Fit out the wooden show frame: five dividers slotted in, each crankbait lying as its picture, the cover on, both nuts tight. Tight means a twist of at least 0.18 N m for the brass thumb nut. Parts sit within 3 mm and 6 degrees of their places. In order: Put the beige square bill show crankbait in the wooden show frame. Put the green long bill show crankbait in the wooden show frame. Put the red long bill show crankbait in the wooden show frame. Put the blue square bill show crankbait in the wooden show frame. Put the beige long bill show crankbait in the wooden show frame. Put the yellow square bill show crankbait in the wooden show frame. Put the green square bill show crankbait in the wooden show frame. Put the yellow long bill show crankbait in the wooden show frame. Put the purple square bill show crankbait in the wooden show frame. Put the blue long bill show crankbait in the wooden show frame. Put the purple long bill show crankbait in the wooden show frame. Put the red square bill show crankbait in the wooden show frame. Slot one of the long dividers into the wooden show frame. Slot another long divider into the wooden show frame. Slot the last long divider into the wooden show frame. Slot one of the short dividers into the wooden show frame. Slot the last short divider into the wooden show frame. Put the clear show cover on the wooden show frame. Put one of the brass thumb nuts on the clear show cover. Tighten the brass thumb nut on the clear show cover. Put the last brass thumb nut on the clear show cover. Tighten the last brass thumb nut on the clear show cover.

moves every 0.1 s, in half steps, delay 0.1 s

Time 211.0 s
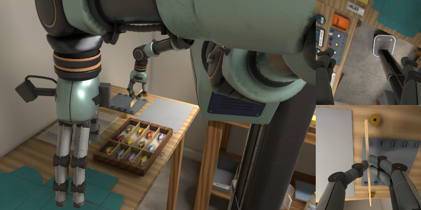C527 R481668595491600503403490522000t500493645i512507646m488507646e546573557 L476574346500600500503500600126t500575645i512426647m488426647e535502294

R510498377501428487500
R523498372501426487500
R531496370504426489500
R535496371506426490500
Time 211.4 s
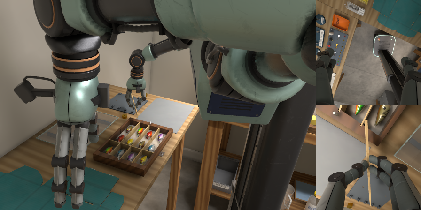C527 R482668570499600502404500471000t500493645i512507646m488507646e551569558 L475574346500600500503500600126t500575645i512426647m488426647e535502294

R537498373506426490500
R539498379508430492500
R537498387509436494500
R532498403507446494500
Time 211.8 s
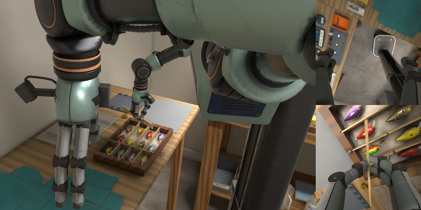C527 R491668543503600509434509426000t500493645i512507646m488507646e558574555 L475574346500600500503500600126t500575645i512426647m488426647e535502294

R523500427505460497500
R516512451504474499500
R509522477502486500500
R505518493
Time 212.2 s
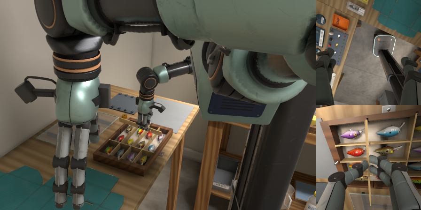C527 R496669527501599515461514409000t500493645i512507646m488507646e569590540 L476574345500600500503500600126t500575645i512426647m488426647e535502294

hold
hold
hold
hold
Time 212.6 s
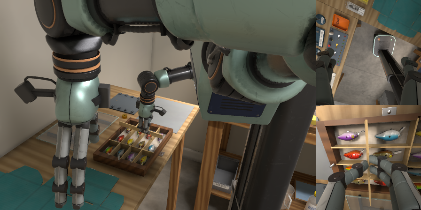C527 R497671526501599515463514408000t500493645i512507646m488507646e570593537 L475574346500600500503500600126t500575645i512426647m488426647e535502294

hold
hold
R500500502
hold
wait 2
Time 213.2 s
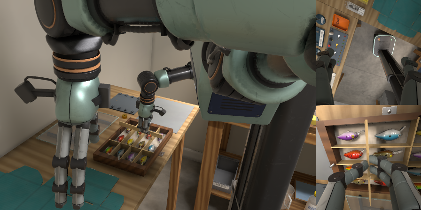C527 R496671526501599515463514408000t500493645i512507646m488507646e570593537 L475574345500600500503500600126t500575645i512426647m488426647e535502294

R504508499
R504516499502500498500
R503514497
R502508498
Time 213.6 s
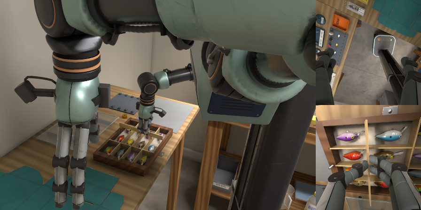C527 R497673526502599515463515408000t500493645i512507646m488507646e570595535 L475574346500600500503500600126t500575645i512426647m488426647e535502294

R502504498
hold
R504500499498500498500
R506502501
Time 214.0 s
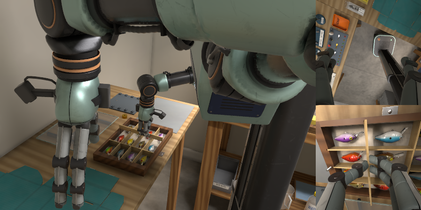C527 R497675526502599516463515408000t500493645i512507646m488507646e571596532 L475574345500600500503500600126t500575645i512426647m488426647e535502294

R504502501497500497500
R500502500497500495500
R500502500497500495500
R502502498494500499500
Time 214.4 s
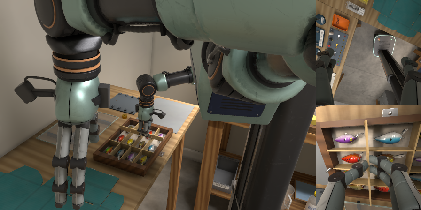C527 R497675526505599514464515408000t500493645i512507646m488507646e570597533 L475574346500600500503500600126t500575645i512426647m488426647e535502294

R503502503483500506500
R506504509472500512500
R506506511470500513500
R506506511474500512500
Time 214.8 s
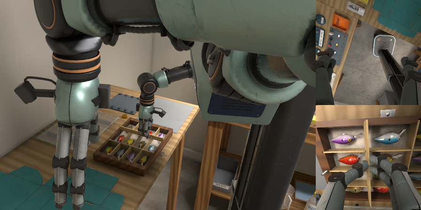C527 R497676526502600502464502407000t500493644i512507646m488507646e568588542 L475574345500600500503500600126t500575645i512426647m488426647e535502294

R506504507483500508500
hold
hold
R502504500498500502500t500520489i500482491m500481490
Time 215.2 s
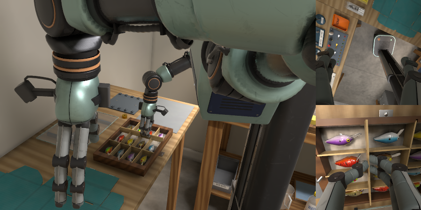C527 R498677528497599489464489408000t500493644i512507646m488507646e567579549 L475574346500600500503500600126t500575645i512426647m488426647e535502294

R502508502497500503500t500516492i500485493m500485492
R500506502497500503500t500513494i500488495m500487494
Rt500511495i500489496m500489495
R498502502t500510495i500490496m500490495
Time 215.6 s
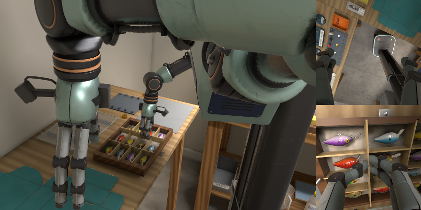C527 R498678528495599487464486408000t500493645i512507646m488507646e567579549 L476574345500600500503500600126t500575645i512426647m488426647e535502294

Rt500509496i500491496m500490496
R497502503m500491496
Rt500508496i500492496
R498498500t500508497i500492497m500492497
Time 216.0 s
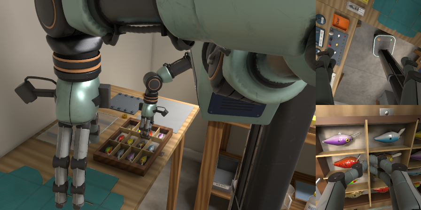C527 R497678528495599487464486408000t500492645i512507646m488507646e567579549 L475574345500600500503500600126t500575645i512426647m488426647e535502294

Ri500493497
R500502500t500508497
R502504500502500500500
hold
